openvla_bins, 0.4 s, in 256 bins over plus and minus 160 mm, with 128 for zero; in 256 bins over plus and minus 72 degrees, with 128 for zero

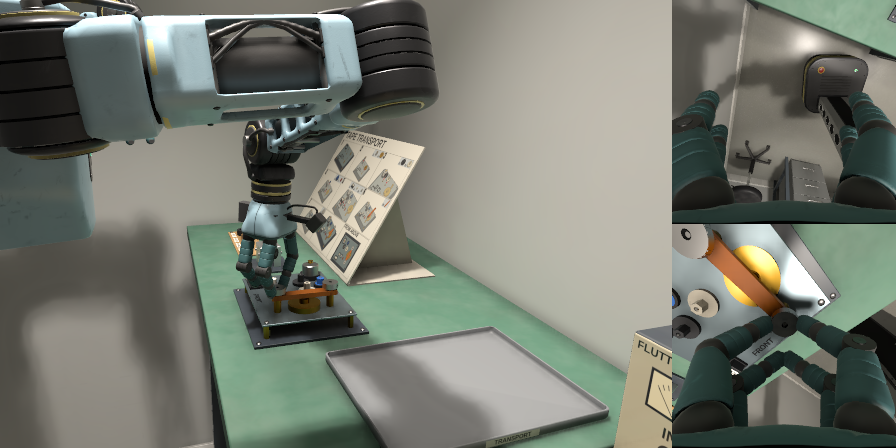R -107 92 806, -7 96 27, -42 21 -88, 17, tips 18 -16 130, 19 17 131, -19 4 127, -19 -5 127. L -407 -177 1021, -2 97 26, 58 22 -78, 112, tips 19 66 131, 19 -66 131, -19 -66 131, -19 66 131. Base. Camera 373, 2 -97 -26

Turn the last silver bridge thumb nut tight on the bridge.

129 128 130 128 142 132 6 128 128 128 128 128 128 128 128 128 128 128 128 128 128 128 128 128 128 255 128 128 128 128 128 128 128 128 128 128 128 128 128 128 128
